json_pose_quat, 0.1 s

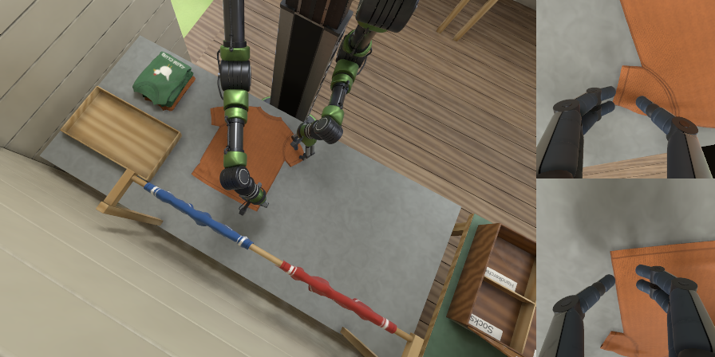R 574 145 79, 0 0 -100, 3 -100 0, 28, tips 0 -23 146, 12 22 147, -12 22 147. L 299 204 79, 25 4 -97, -39 -91 -14, 28, tips 0 23 146, 12 -22 146, -12 -22 146. Base. Camera 727 236 1157, -23 -8 -97, -50 86 5
{"right": {"position": [0.574, 0.145, 0.079], "rotation": [0.001, 1.000, 0.016, 0.001], "gripper": 0.028, "thumb": [0.000, -0.023, 0.146], "index": [0.012, 0.022, 0.147], "middle": [-0.012, 0.022, 0.147]}, "left": {"position": [0.299, 0.204, 0.079], "rotation": [0.047, -0.970, 0.208, -0.117], "gripper": 0.028, "thumb": [0.000, 0.023, 0.146], "index": [0.012, -0.022, 0.146], "middle": [-0.012, -0.022, 0.146]}, "base": [0.000, 0.000, 0.000]}

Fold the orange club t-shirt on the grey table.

{"right": {"position": [0.580, 0.146, 0.075], "rotation": [0.002, 1.000, 0.016, -0.002]}, "left": {"position": [0.305, 0.206, 0.076], "rotation": [0.046, -0.970, 0.208, -0.114], "thumb": [0.000, 0.023, 0.145]}, "base": [0.001, 0.000, 0.000]}
